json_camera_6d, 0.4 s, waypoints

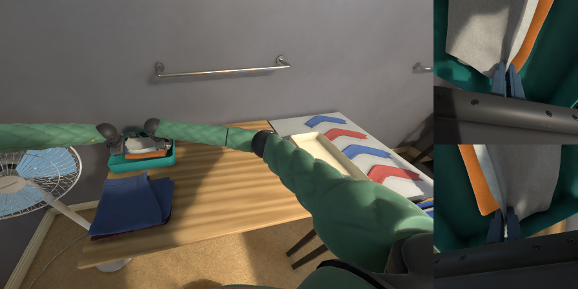R -305 11 932, -8 43 90, -19 -89 41, 6. L -501 39 901, -8 43 90, 19 89 -41, 5. Base. Camera 1494, 1 -72 -69
{"right": {"position": [-0.305, 0.011, 0.932], "rotation": [-0.979, 0.136, -0.155, -0.188, -0.894, 0.408], "gripper": 0.006}, "left": {"position": [-0.501, 0.039, 0.901], "rotation": [0.978, -0.144, 0.150, 0.193, 0.893, -0.406], "gripper": 0.005}, "base": [0.000, 0.000, 0.000]}

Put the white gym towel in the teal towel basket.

{"right": {"position": [-0.305, 0.014, 0.931], "rotation": [-0.979, 0.136, -0.154, -0.190, -0.890, 0.415], "gripper": 0.004}, "left": {"position": [-0.501, 0.042, 0.901], "rotation": [0.978, -0.142, 0.151, 0.193, 0.888, -0.416], "gripper": 0.004}, "base": [0.000, 0.000, 0.000]}
